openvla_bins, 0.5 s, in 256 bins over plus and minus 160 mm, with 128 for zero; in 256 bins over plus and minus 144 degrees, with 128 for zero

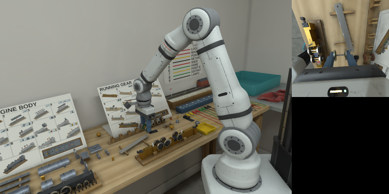R 2 155 942, 8 94 33, -54 -23 81, 38. Base. Camera 1403, -9 -94 -33

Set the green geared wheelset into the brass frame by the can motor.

206 135 98 128 128 128 0 128 128 128
